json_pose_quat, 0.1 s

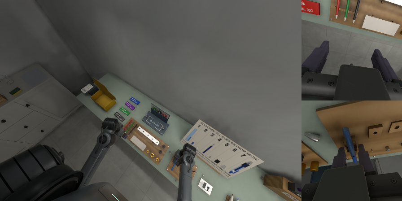R 310 -143 39, -44 3 -90, -6 -100 0, 29. L 234 315 211, 0 0 -100, 0 -100 0, 94. Base. Camera 216 37 970, 42 28 -86, 55 -84 0
{"right": {"position": [0.310, -0.143, 0.039], "rotation": [0.006, -0.974, 0.031, 0.225], "gripper": 0.029}, "left": {"position": [0.234, 0.315, 0.211], "rotation": [0.000, -1.000, 0.000, 0.000], "gripper": 0.094}, "base": [0.000, 0.000, 0.000]}

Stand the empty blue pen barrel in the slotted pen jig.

{"right": {"position": [0.310, -0.142, 0.039], "gripper": 0.009}}
